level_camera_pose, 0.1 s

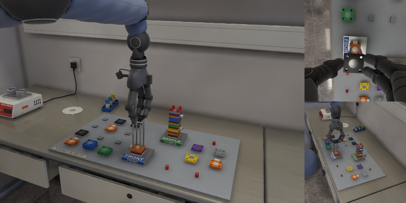R -41 361 848, 1 100 1, 39 -1 92, 40, tips 0 -35 177, 15 27 178, -15 27 178. Base. Camera 552, 1 34 94, 100 -2 0
R490590462501600501539499592040t500500500i500500500m500500500 B500500500

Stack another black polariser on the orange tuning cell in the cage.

R490592463501600501538499592025t500505499i500496499m500497499
